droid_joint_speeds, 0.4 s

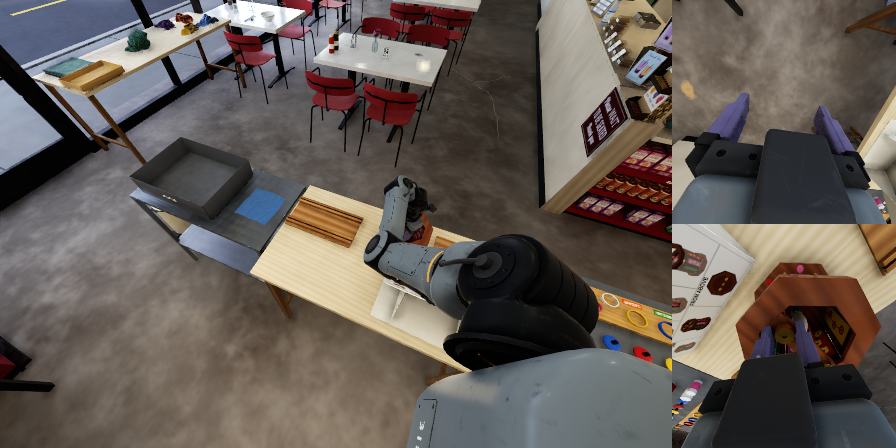R joints 30 19 89 63 77 -59 142, 167 -682 212, -1 0 -100, 81 -59 0, 33. L joints -27 16 -20 135 -4 -95 29, 277 169 336, 18 0 -98, 0 -100 0, 94. Torso joints 745. Base. Head -66 55. Camera 190 -66 1068, 24 -52 -82, -91 -41 0

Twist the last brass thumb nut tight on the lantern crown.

[-0.07, -0.01, -0.10, 0.01, 0.02, -0.11, -0.23, 0.57, 0.00, 0.00, 0.00, 0.01, 0.00, -0.01, 0.00, 0.00, -0.003, 0.000, 0.000, 0.000, 0.00, 0.00]
